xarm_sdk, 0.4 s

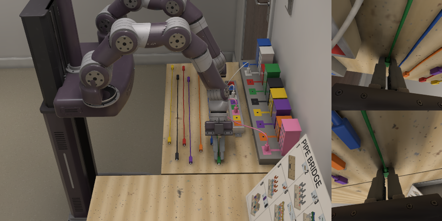R 469 -297 20, -1 -60 -80, 100 -3 1, 11. L 482 204 19, 1 61 -79, -100 2 0, 11. Base. Camera 364 -1375 1049, -5 79 -61, 100 3 -5
right.set_servo_cartesian([469.0, -297.2, 19.7, 179.0, 37.2, 87.4])
right.set_gripper_position(97)
left.set_servo_cartesian([481.7, 204.4, 18.8, -179.8, 37.9, -91.1])
left.set_gripper_position(98)
base.move(0.0, 0.0, 0.0)

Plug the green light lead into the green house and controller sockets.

right.set_servo_cartesian([469.5, -295.3, 22.4, 176.6, 37.4, 84.5])
right.set_gripper_position(0)
left.set_servo_cartesian([482.7, 203.1, 22.9, -179.3, 38.0, -90.8])
left.set_gripper_position(0)
